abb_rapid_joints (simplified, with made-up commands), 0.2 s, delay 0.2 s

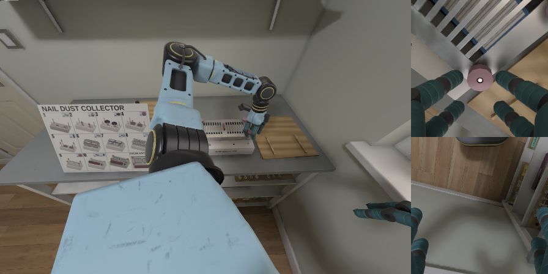R joints 108 22 -87 99 108 -97 -12, 411 -21 275, 0 0 -100, 0 100 0, 112, tips 19 -66 131, 19 66 131, -19 66 131, -19 -66 131. L joints -30 103 13 103 102 -67 -134, 425 429 100, 4 -8 -100, 86 50 0, 32, tips 19 24 131, 19 -24 131, -19 -24 131, -19 24 131. Torso joints 701. Base. Head 72 49. Camera 77 76 578, 20 63 -75, 95 -30 0
T_ROB_R: MoveAbsJ [107.8,22.0,-87.0,98.9,107.9,-96.8,-11.5], v10, fine, tool0;
T_ROB_R: g_MoveTo 111.7;
T_ROB_R: Set_thumb [18.6,-65.9,131.2];
T_ROB_R: Set_index [18.6,65.7,131.2];
T_ROB_R: Set_middle [-18.6,65.7,131.2];
T_ROB_R: Set_ring [-18.6,-65.7,131.2];
T_ROB_L: MoveAbsJ [-29.6,103.3,13.4,103.1,101.6,-67.4,-134.3], v10, fine, tool0;
T_ROB_L: g_MoveTo 31.8;
T_ROB_L: Set_thumb [18.7,23.7,130.6];
T_ROB_L: Set_index [18.6,-24.3,131.3];
T_ROB_L: Set_middle [-18.6,-24.3,130.9];
T_ROB_L: Set_ring [-18.6,23.7,131.1];
Set_torso [700.6];
Set_base [0.0,0.0,0.0];
Set_head [72.3,48.8];

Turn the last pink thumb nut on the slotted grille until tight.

T_ROB_L: MoveAbsJ [-26.7,106.5,8.4,103.4,99.4,-63.4,-74.0], v100, fine, tool0;
T_ROB_L: g_MoveTo 31.9;
T_ROB_L: Set_thumb [18.7,23.8,130.5];
T_ROB_L: Set_index [18.6,-24.8,131.2];
T_ROB_L: Set_middle [-18.6,-24.3,130.8];
T_ROB_L: Set_ring [-18.6,23.6,131.3];
Set_base [0.0,-0.1,0.0];
